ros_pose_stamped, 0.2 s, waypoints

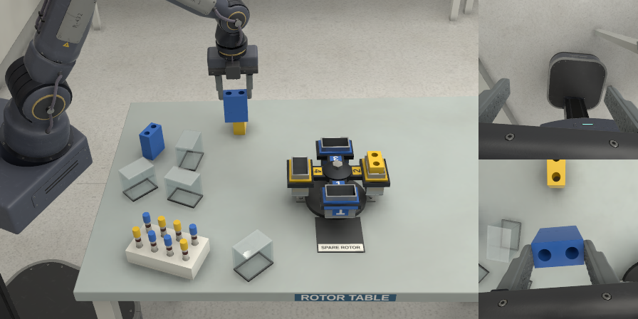R 370 -490 186, 11 6 -99, 46 -89 -1, 55. L 434 186 362, 0 0 -100, 0 -100 0, 110. Base. Camera -719 -1106 1015, 67 38 -64, 45 -89 -5
right_pose: {position: {x: 0.3697, y: -0.4904, z: 0.1857}, orientation: {x: -0.969, y: -0.237, z: -0.060, w: 0.017}}
right_gripper: {position: 0.0552}
left_pose: {position: {x: 0.4342, y: 0.1860, z: 0.3621}, orientation: {x: -1.000, y: 0.000, z: 0.001, w: 0.000}}
left_gripper: {position: 0.1100}
base: {forward: 0.0000, left: 0.0000, turn_left: 0.000}

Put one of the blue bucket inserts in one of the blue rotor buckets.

right_pose: {position: {x: 0.3736, y: -0.5439, z: 0.1897}, orientation: {x: -0.971, y: -0.234, z: -0.057, w: 0.012}}
right_gripper: {position: 0.0442}
left_pose: {position: {x: 0.4342, y: 0.1861, z: 0.3621}, orientation: {x: -1.000, y: 0.000, z: 0.001, w: 0.000}}
base: {forward: 0.0001, left: -0.0001, turn_left: 0.000}
